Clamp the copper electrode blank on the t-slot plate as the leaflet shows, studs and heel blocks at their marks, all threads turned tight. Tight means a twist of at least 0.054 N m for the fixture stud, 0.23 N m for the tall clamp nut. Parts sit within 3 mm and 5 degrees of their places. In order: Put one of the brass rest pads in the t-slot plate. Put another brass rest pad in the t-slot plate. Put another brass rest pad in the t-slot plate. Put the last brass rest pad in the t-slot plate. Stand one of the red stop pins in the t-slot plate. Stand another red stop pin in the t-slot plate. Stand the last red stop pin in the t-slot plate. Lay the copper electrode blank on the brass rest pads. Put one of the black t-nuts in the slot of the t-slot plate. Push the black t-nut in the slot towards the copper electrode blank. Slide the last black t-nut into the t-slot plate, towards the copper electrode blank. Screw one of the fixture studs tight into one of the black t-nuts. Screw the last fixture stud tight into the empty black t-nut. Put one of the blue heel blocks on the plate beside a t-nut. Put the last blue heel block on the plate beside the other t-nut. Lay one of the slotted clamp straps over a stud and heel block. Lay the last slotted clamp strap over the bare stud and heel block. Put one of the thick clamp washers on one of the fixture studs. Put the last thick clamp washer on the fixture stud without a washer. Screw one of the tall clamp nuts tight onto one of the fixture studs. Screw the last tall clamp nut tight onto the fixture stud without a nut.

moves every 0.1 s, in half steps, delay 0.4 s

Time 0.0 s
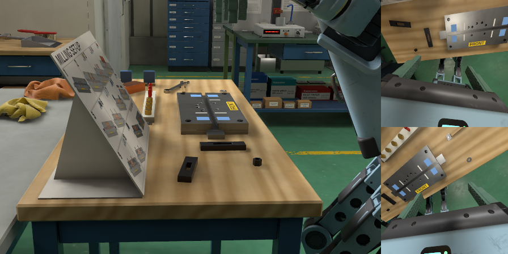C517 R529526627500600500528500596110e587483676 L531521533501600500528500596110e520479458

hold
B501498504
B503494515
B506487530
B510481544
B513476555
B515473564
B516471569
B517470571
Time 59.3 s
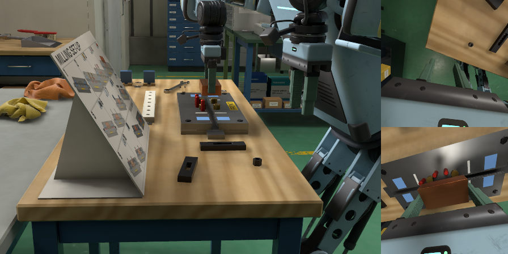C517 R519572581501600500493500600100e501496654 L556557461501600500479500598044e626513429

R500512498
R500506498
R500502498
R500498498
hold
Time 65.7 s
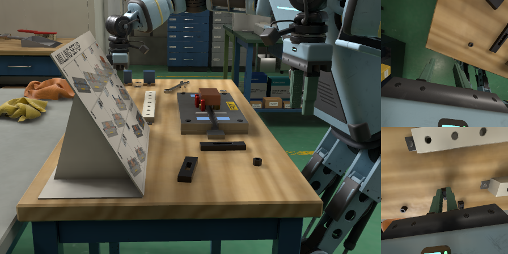C517 R445586631500600500523500403011e506508670 L556557461501600500479500598044e626513429

R622486503500432498500
R622488503500430498500
R622492503500432498500
R618496503500436498500
R612502503500438498500e547510537
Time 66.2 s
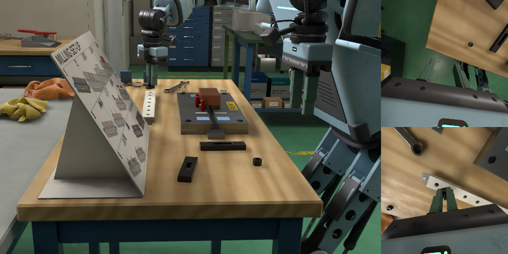C517 R474581632499600500572501430011e519503689 L556557461501600500479500598044e626513429

R594510504500446498500
R572514502500454498500
R546518501502466498500
R524522501502478498500
R510524500500490498500
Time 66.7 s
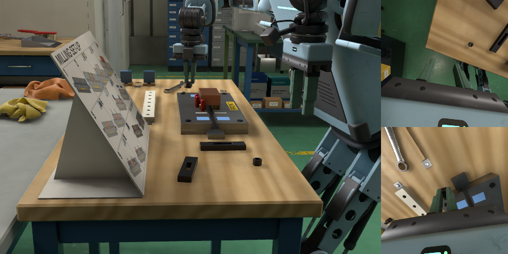C517 R505579634499600500599501484011e534505702 L556557461501600500479500598044e626513429

R504524500500496500500e500516502
R500514502
hold
hold
hold
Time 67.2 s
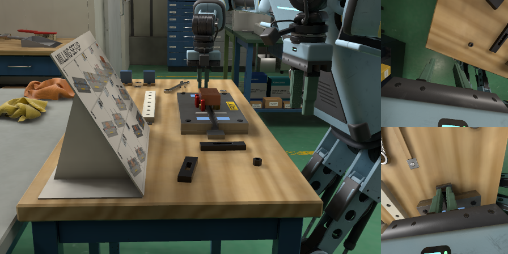C517 R514585634500600500600500507011e537508705 L556557461501600500479500598044e626513429

R500502498
R500504496
R498504494
R498504494
R500506494
R500508494
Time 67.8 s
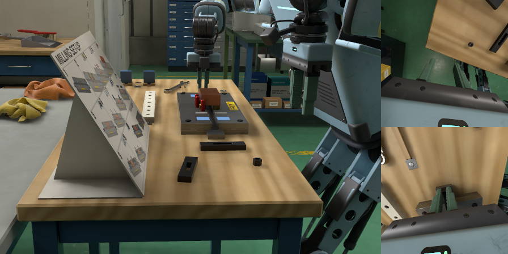C517 R514586634500600500600500508011e537510705 L556557461501600500479500598044e626513429

R500500502
hold
hold
hold
hold
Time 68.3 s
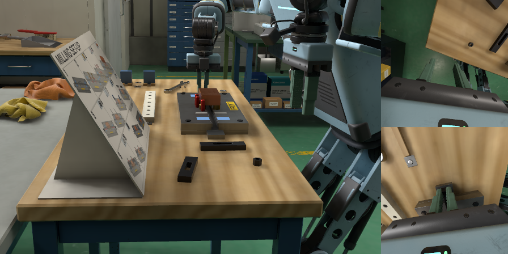C517 R514587632500600500600500508011e535510704 L557557461501600500479500598044e626513429

hold
R500500498
R498498494
R498498492
R500500492
R500500492
R500498490
